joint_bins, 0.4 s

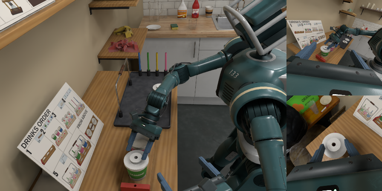R joints 75 -16 -77 69 -123 62 20, 454 289 158, 29 58 -76, 90 -44 0, 64. L joints -20 52 72 97 135 -101 131, 279 477 329, 55 -82 -16, -83 -56 0, 110. Torso joints 445. Base. Camera 274 867 827, 20 -80 -57, -98 -20 -5

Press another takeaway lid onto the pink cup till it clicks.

126 178 131 197 120 147 159 149 128 128 128 128 128 128 128 255 128 128 128 128
